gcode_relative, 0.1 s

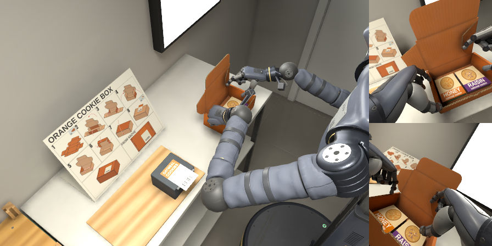R 517 -193 964, 47 36 -81, 80 22 56, 47, tips 15 4 124, 16 87 126, 6 44 74, -10 40 66, -21 39 60. L 497 -33 936, 1 -35 -94, -100 2 -2, 44, tips 16 -4 125, 16 -83 126, 6 -44 71, -10 -41 63, -21 -39 57. Base. Camera 156 757 1962, 35 -53 -78, -85 -53 -2

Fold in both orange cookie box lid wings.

T1 G91 G1 X0.4 Y-0.3 Z-0.1 A0.0 B0.0 C0.0 S47.9
T1 M100 (index) -1.4 1.3 -0.8
T2 G91 G1 X0.0 Y0.0 Z0.0 A0.0 B0.0 C0.0 S50.4
T2 M100 (ring) 0.0 0.3 1.1
